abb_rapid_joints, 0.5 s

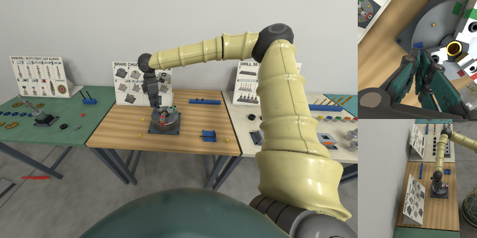R joints 116 29 67 102 -70 -76 146, 720 -28 988, 0 0 -100, -98 -18 0, 5. Torso joints 577. Base. Head -15 45. Camera 128 -21 1428, 68 -18 -71, -26 -97 0
MoveAbsJ [116.2,29.0,67.0,102.5,-69.5,-76.4,146.3], vmax, fine, tool0;
g_MoveTo 5.5;
Set_torso [576.6];
Set_base [0.0,0.0,0.0];
Set_head [-15.0,45.0];

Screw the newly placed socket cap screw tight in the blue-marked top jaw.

MoveAbsJ [115.5,29.3,67.9,102.5,-70.0,-77.1,140.9], vmax, fine, tool0;
g_MoveTo 15.5;
Set_base [0.1,0.0,0.0];
Set_head [-14.9,44.9];
